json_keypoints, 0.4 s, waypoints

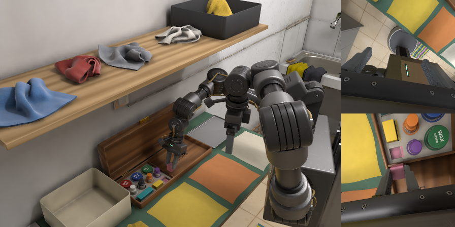R 564 -77 83, 9 24 -97, 93 -37 -1, 27. L 275 156 455, 0 0 -100, 1 -100 0, 110. Base. Camera 188 1019 1060, 28 -81 -52, -94 -33 0
{"right": {"points": [552.9, -105.2, 198.8, 541.7, -67.8, 82.9, 585.4, -85.5, 82.6]}, "left": {"points": [274.8, 156.6, 574.6, 275.0, 91.3, 454.8, 274.3, 221.3, 454.5]}, "base": [0.0, 0.0, 0.000]}

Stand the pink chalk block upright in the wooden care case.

{"right": {"points": [563.7, -69.9, 192.9, 555.9, -33.5, 76.9, 594.3, -49.0, 76.9]}, "left": {"points": [274.5, 156.7, 574.5, 274.8, 91.4, 454.7, 274.1, 221.4, 454.3]}}
